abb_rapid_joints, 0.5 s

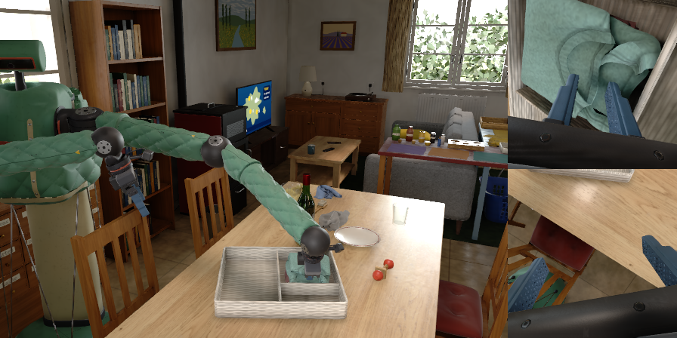R joints 88 -18 -81 74 90 -77 -14, 580 544 344, -10 36 -93, 96 27 0, 108. L joints 77 72 -107 41 89 -95 54, 517 1059 66, -57 5 -82, 82 -7 -57, 32. Torso joints 703. Base. Camera 1749 800 811, -95 6 -30, 6 100 0
T_ROB_R: MoveAbsJ [88.0,-18.3,-80.7,74.4,90.2,-77.0,-13.9], vmax, fine, tool0;
T_ROB_R: g_MoveTo 107.9;
T_ROB_L: MoveAbsJ [76.8,72.3,-106.7,41.4,88.6,-95.1,54.1], vmax, fine, tool0;
T_ROB_L: g_MoveTo 31.7;
Set_torso [703.1];
Set_base [0.0,0.0,0.0];

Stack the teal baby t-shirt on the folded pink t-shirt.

T_ROB_L: MoveAbsJ [76.1,72.2,-106.6,41.1,88.9,-94.6,54.0], vmax, fine, tool0;
